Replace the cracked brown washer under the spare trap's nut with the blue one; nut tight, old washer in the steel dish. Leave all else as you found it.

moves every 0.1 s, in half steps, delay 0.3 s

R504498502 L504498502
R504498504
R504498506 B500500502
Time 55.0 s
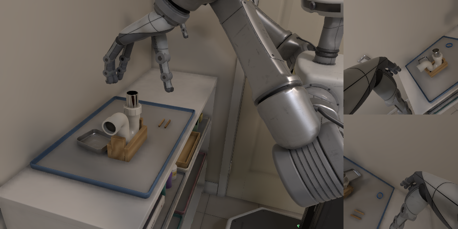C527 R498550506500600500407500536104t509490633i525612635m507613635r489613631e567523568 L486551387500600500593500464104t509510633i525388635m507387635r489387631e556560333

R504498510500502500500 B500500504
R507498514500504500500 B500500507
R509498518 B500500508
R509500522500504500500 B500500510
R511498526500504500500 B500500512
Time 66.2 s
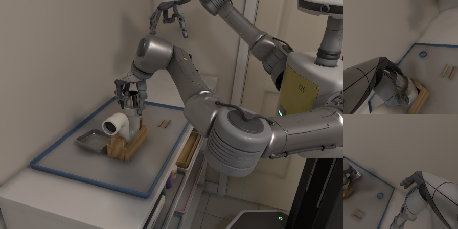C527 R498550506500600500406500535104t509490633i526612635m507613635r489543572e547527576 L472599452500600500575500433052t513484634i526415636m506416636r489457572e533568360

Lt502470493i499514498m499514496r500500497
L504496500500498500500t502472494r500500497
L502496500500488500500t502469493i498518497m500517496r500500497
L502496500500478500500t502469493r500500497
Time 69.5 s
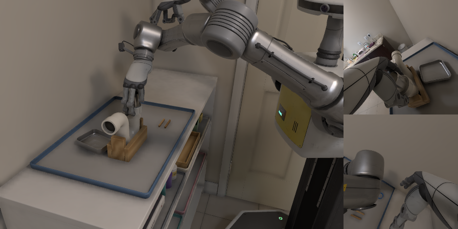C527 R498550506500600500406500535104t509490633i526612635m507613635r489543572e547527575 L472598453500600500526500597054t513485634i526414636m507415636r489453560e535527409

L502498498502610502500m500497500r500503507
L502498498502610500500r500502507
L502498498502610500500t500499500
L502496498502610500500r500500503e516538401
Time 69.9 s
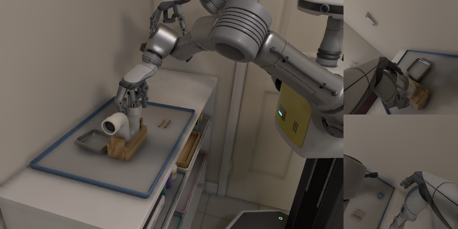C527 R498550506500600500406500535104t509490633i526612635m507613635r489543572e547527575 L472598452500600499583500556064t512490634i526409636m507409636r489455565e537526388

L502496498502610500500
L500496498504608500500r500500501e511534437
L500498498504606500500
L498496498504602502500e489556470
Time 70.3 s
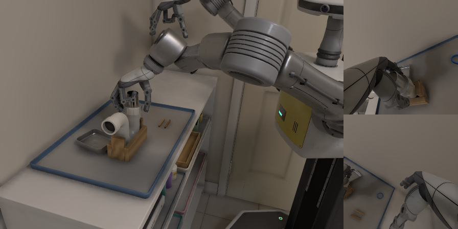C527 R498550506500600500406500535104t509490633i526612635m507613635r489543572e547527576 L472598453501600498598499482064t512489634i526409636m507409636r489456570e540533369

L498496498502602502500e467596483
L500498498502606500500
L500500498502608498500
L502498502502610498500
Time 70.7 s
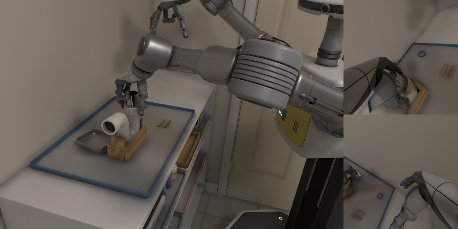C527 R498550506500600500406500535104t509490633i526612635m507613635r489543572e547527576 L472598453500600499561499421064t512489634i526409636m507409636r489456571e539544362

L504496502500610498500
L504498502500610498500m500501500
L504498502500594498500t501496500i500504500m500505500e463516616
L504500502500572498500t501493500i500508500
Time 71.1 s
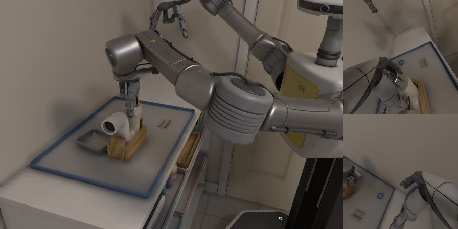C527 R498550506500600500406500535104t509490633i526612635m507613635r489543572e547527576 L472598452499600500490500401064t512489634i526409636m507409636r489456571e529559372

L504498500500544498500t501495500i500506500m500505500
L506498498498520498500t501496500i500505500m500505500
Lt500501500i500501500m500502500
L504498498498498500500t500490499i499505499m500504499r500500499
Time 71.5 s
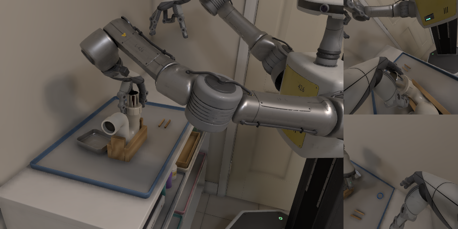C527 R498550506500600500406500535104t509490633i526612635m507613635r489543572e547527576 L472598453499600501436500423055t513485634i526414636m507413636r489456571e524561390

L502498498500478500500t502478496i499510498m500509497r500500497
L502498498500454500500t503467492i498516497m499515495
L502498496500424500500t503468492m499514496r500500497e526492411
L504496496500400502500t503468492i498517497m499516496r500500497
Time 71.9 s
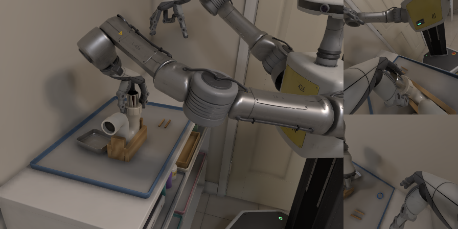C527 R498550506500600500406500535104t509490633i526612635m507613635r489543572e547527576 L472598453500600500434500425053t513485634i526416635m507416635r489456571e524561389

L504496496502386502500t502469492m500515496r500500497
L504496496502384502500t502471494i498516498m500514497r500499497e554446410
L504496498502386502500t502474494i498515498m500513497r500499497
L504496498502392502500t501476495i498513498m500512497r500499497e547414470
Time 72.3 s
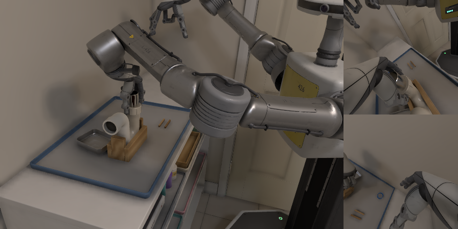C527 R498550506500600500406500535104t509490633i526612635m507613635r489543572e547527576 L472598453500600498485498401050t513482634i526416635m506416635r489456566e531557370

L506498500502396502500t501479496i498512498m500511498r500499497
L506498498502398502500t501481497i499511498m500510498
L504498500500396502500t500482497m500509498r500499498
L502498500500390502500t500482497r500499499e492458556
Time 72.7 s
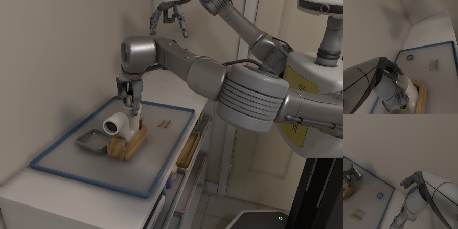C527 R498550506500600500406500535104t509490633i526612635m507613635r489543572e547527576 L472598452501600499559499419050t513483634i526416635m506416635r489455563e540541362

L504498500498384500500t501479497m500510498
L504496500498382500500t501477496i498512499m500511498
L504496500498382500500t501476495i498513498e477470613
L502498500498382500500t501476495
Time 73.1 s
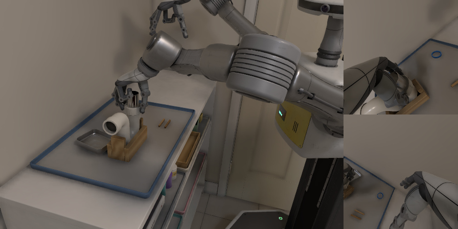C527 R498550506500600500406500535104t509490633i526612635m507613635r489543572e547527575 L472598452501600501598500480051t513483634i527416635m507416635r489454561e540532371

L504498500496382500500t501477495e481482633
L504498500496380498500t501477495e484492635
L504498500496388498500t501477495i498512498
L504498500498406500500t501477496e490516600
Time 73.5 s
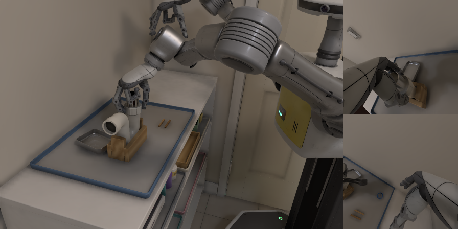C527 R498550506500600500406500535104t509490633i526612635m507613635r489543572e547527575 L472598452500600502581499559050t513483634i527416635m507416635r489454560e536527393

L506498500498432500500t501477496e501506582
L506496500498464500500t501477496
Lt501477496
Lt500477496
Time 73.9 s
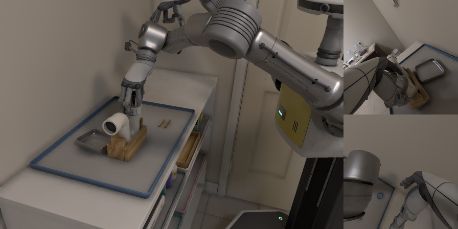C527 R498550506500600500406500535104t509490633i526612635m507613635r489543572e547527575 L472598453500600501522500598050t513483634i526416635m507416635r489454560e535527413

L502498498t500477496
L502498498t500477496
Lt500485498i499508499m500507498
Lt500496500i500502500m500502500
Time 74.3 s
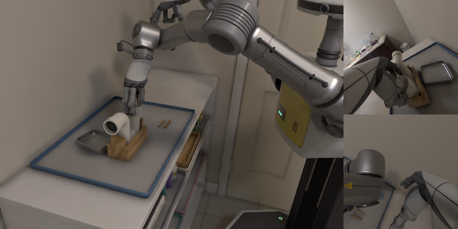C527 R498550506500600500406500535104t509490633i526612635m507613635r489543572e547527575 L472598453500600500513500599050t513483634i526416635m507417635r489454560e536527415

L502498498500504500500t500501500i500499500m500499500
L502498498500514500500
L504498498500532500500i500499500m500499500
L504498496502564500500t500501500i500499500m500499500e510480448
L502498496502592500500t500503500i500496500m500496500
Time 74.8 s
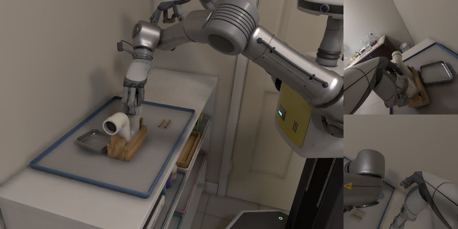C527 R498550506500600500406500535104t509490633i526612635m507613635r489543572e547527575 L472598453500600500517500599054t513485634i527415635m507415636r489454560e536526415

L502498496500606500500t499505500i499494500m500494500r500502504
L504498498500610500500t499503500i499495500m500495500r500503507e514496391
L502498498502610500500i499498500m500498500r500503507
L502498498502610500500r500501506e513522385
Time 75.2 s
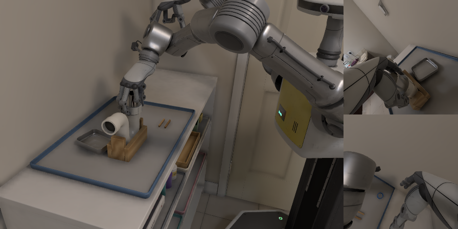C527 R498550506500600500406500535104t509490633i526612635m507613635r489543572e547527575 L472598453500600499567500574060t512488634i526411635m507411636r489454561e538522400

L502498496502610500500r500500504
L502498496502608500500e514536401
L502498496504608500500r500500502
L500498498504608500500
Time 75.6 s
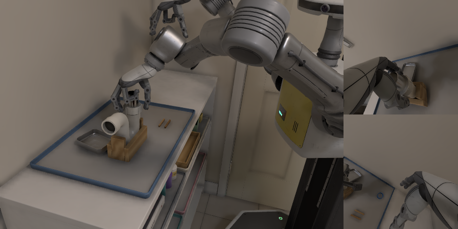C527 R498550506500600500406500535104t509490633i526612635m507613635r489543572e547527576 L472598453501600499600500507064t512489634i526409635m507409636r489457569e541525378

L498498498504602500500
L498498500502598500500e479572469
L500498500502600500500e459608482
L500500498502604498500
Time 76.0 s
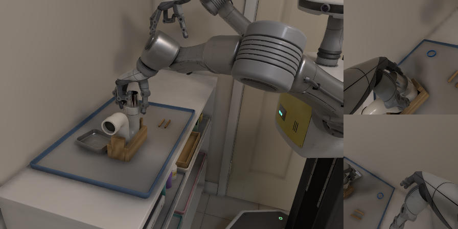C527 R498550506500600500406500535104t509490633i526612635m507613635r489543572e547527576 L472598452500600499578499437064t512489634i526409635m507409636r489457571e542533365

L500500498502608498500
L502498500502610498500
L504498502502612498500
L504498504500608498500t500499500i500501500m500502500
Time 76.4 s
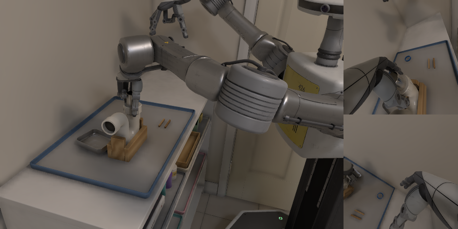C527 R498550506500600500406500535104t509490633i526612635m507613635r489543572e547527576 L471598452499600499517499401064t512489634i525409635m507409636r489457571e534551365

L506498504500592498500t501496500i500505500m500505500e463516616
L506498502498570498500t501492500i500508500m500505500
L506498500498540498500t501495500i500505500m500505500
L506500498498518498500t501496500i500505500m500506500
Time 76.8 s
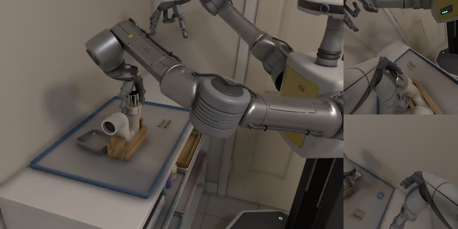C527 R498550506500600500406500535104t509490633i526612635m507613635r489543572e547527576 L471598453499600501447500415061t512488634i525410635m507411636r489457571e525560384

Lt500496500i500502500m500502500
L502498498500496500500t501484498i499508499m500507498r500499498
L502498498500476500500t502472494i499513498m500512496r500500497
L502498498500452500500t503468492i499516497m500514495r500500497
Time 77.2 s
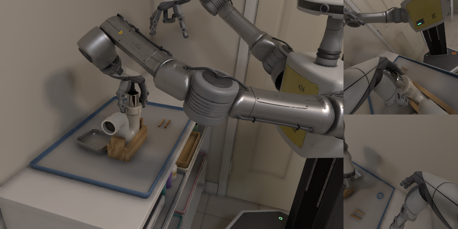C527 R498550506500600500406500535104t509490633i526612635m507613635r489543572e547527576 L472598453500600500432500427053t513485634i526415636m507416636r489457571e524560391

L504498496500422500500t503467492i499518497m500516496r500500497e524488411
L504498496500396500500t502469493i498517497r500500497
L506496496502384500500t502471493m499515496r500500497
L504498496502382502500t502473494i498515498m499514497r500499497e553446414
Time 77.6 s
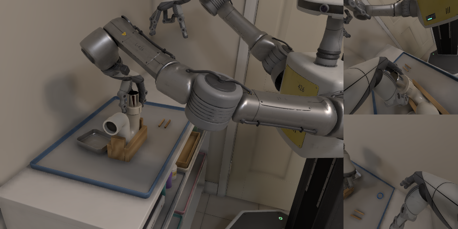C527 R498550506500600500406500535104t509490633i526612635m507613635r489543572e547527576 L471598453500600499458499409050t513482634i526416635m507416635r489457568e526559381

L504498498502388502500t502476495i498513498m499512497r500499497e554418446
L506498498502396502500t501478496m500511498r500499497
L506498498502400502500t501480496i499512498r500499497e536418501
L506498498502402502500t501480497i499511499m500510498
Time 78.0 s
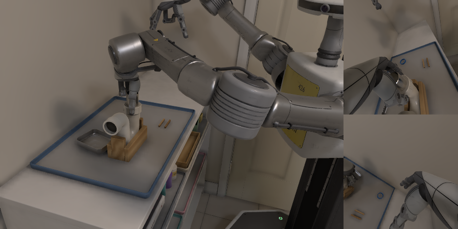C527 R498550506500600500406500535104t509490633i526612635m507613635r489543572e547527576 L471598453500600499536499407050t513483634i526416635m506416635r489456564e536547363

L504498498500400500500t501481497r500499498
L504498500500394500500t501481497r500499499
L504498500500386500500t501480497e485460577
L504498502498382502500t501480496
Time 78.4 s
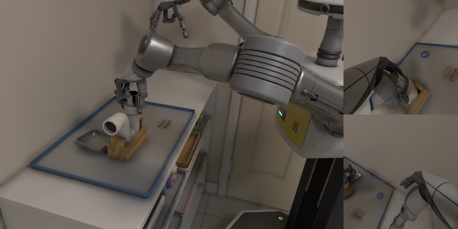C527 R498550506500600500406500535104t509490633i526612635m507613635r489543572e547527576 L472598452501600500587499451051t513483634i526416636m507416635r489455561e542533365

L504498500498380500500t501480496e479466615
L504498500498380500500t501480496
L504498500498382500500t501479496i499512498
L504498500496382500500t501478496m500511497e484496635
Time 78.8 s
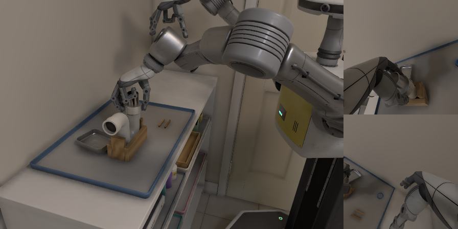C527 R498550506500600500406500535104t509490633i526612635m507613635r489543572e547527576 L472598452500600501596499529050t513483634i526416636m507416635r489454561e539526382

L504498500496386498500t501477496i498513498
L504498502498404498500t501476495i498512498e488518605
L504498500498430500500t501483498i499509499m500508499e495516578
L504498498498462500500t500495500i500502500m500502500
